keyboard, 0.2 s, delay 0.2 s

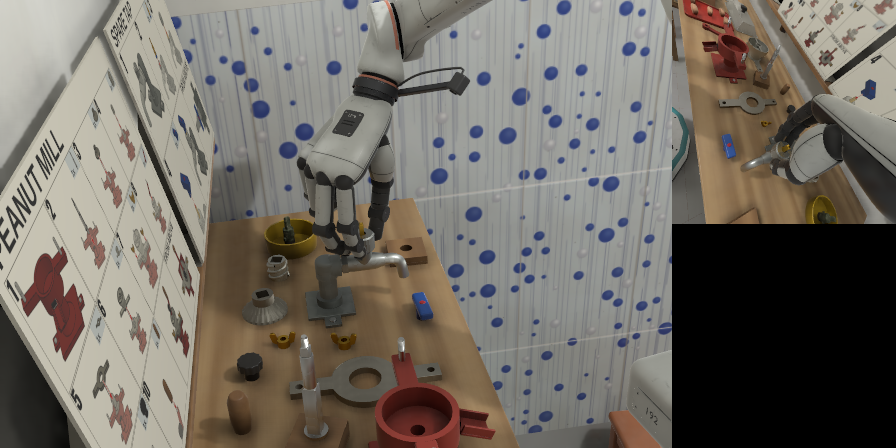R -11 558 950, 1 100 -1, -65 0 -76, 31, tips 21 37 177, 34 88 178, 9 91 179, -14 57 94, -30 56 84. Base. Camera 668, -4 49 87, 100 9 0

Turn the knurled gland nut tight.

> e21 x19 thumb 0 3 -1 index 0 -2 -1 middle 1 -2 -1 ring 0 0 -1 little 1 0 -1
